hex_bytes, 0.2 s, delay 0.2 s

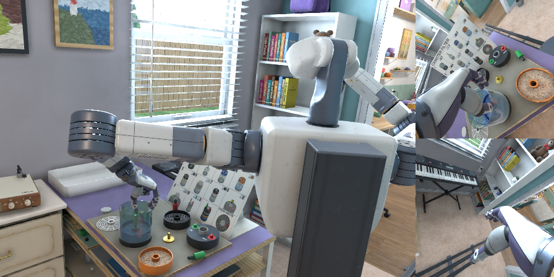R 495 220 1346, 0 100 0, 4 0 100, 96, tips 15 -12 123, 21 106 124, 4 106 125, -13 107 122, -28 104 102. L -186 533 1037, -9 99 12, -82 0 -58, 41, tips 15 -19 124, 24 -75 126, 6 -75 125, -10 -41 64, -22 -39 59. Camera 710, 2 26 97, 100 -7 0

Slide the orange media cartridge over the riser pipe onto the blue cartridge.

7FF8008008008008000008008008008008008008008008008008008008008008009F68009478087FA84E92C800800800800800800800800800800800800800800800
